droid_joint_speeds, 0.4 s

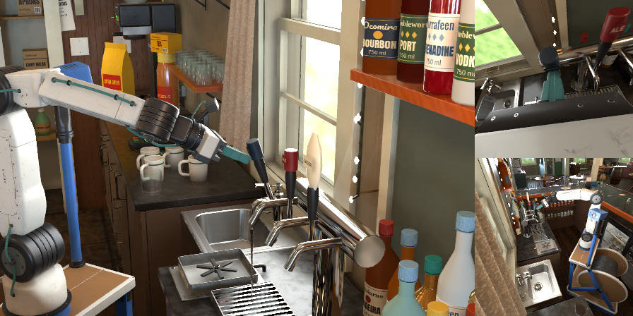R joints -4 -8 108 59 42 -73, 785 136 1312, 63 62 -47, 70 -71 0, 0. Camera 1409 -1040 1739, -46 84 -30, 88 48 -1

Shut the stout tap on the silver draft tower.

[-0.11, 0.13, -0.18, -0.09, -0.06, 0.15, 1.00]
